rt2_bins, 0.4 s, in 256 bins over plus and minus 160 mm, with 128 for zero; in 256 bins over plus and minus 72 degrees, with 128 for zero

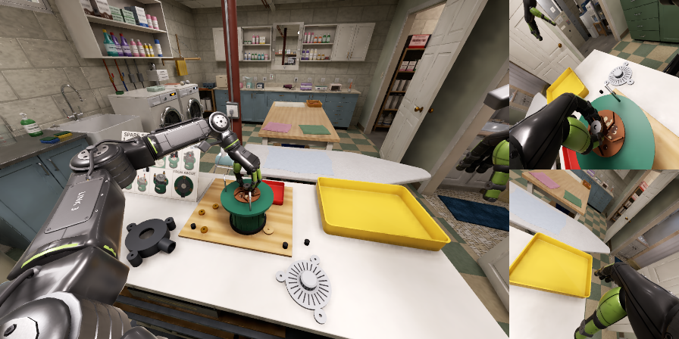R 577 -238 1209, -1 0 -100, 100 -4 -1, 96, tips 15 -12 123, 21 106 124, 4 106 125, -13 107 122, -28 104 102. L 501 283 1055, 0 1 -100, -9 100 1, 18, tips 15 -29 124, 23 -62 125, 6 -62 125, -10 -40 65, -21 -39 59. Base. Camera 103 42 1424, 74 39 -55, 47 -88 0

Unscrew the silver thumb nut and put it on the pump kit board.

0 128 128 128 128 128 128 0 128 128 128 128 128 128 128 128 128 128 128 128 128 128 128 128 128 127 128 127 153 248 129 123 126 128 131 127 128 130 127 128 128 126 128 127 127 128 128 128
